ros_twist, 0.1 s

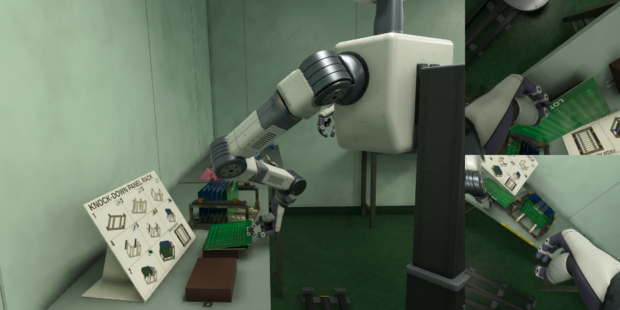R 480 -300 1174, 0 0 -100, 64 76 0, 11, tips 15 34 124, 23 60 125, 6 60 125, -10 40 66, -22 39 59. L 444 156 877, 58 74 -34, 21 27 94, 0, tips 15 -41 123, 24 -52 125, 6 -52 125, -10 -40 62, -21 -40 56. Base. Camera -451 847 1336, 81 -56 -16, -58 -82 -5

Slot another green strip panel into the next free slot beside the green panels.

right_twist: {linear: {x: 0.000, y: 0.000, z: 0.000}, angular: {x: 0.00, y: 0.00, z: 0.00}}
right_gripper: {position: 0.012}
right_thumb: {thumb_x: 0.000, thumb_y: 0.000, thumb_z: 0.000}
right_index: {index_x: 0.000, index_y: 0.000, index_z: 0.000}
right_middle: {middle_x: 0.000, middle_y: 0.000, middle_z: 0.000}
right_ring: {ring_x: 0.000, ring_y: 0.000, ring_z: 0.000}
right_little: {little_x: 0.000, little_y: 0.000, little_z: 0.000}
left_twist: {linear: {x: 0.027, y: 0.039, z: 0.158}, angular: {x: -0.78, y: 0.68, z: 0.04}}
left_gripper: {position: 0.000}
left_thumb: {thumb_x: 0.000, thumb_y: 0.000, thumb_z: 0.000}
left_index: {index_x: 0.000, index_y: 0.000, index_z: 0.000}
left_middle: {middle_x: 0.000, middle_y: 0.000, middle_z: 0.000}
left_ring: {ring_x: 0.001, ring_y: 0.001, ring_z: -0.017}
left_little: {little_x: 0.000, little_y: 0.000, little_z: 0.000}
cmd_vel: {linear: {x: 0.000, y: 0.000}, angular: {z: 0.00}}
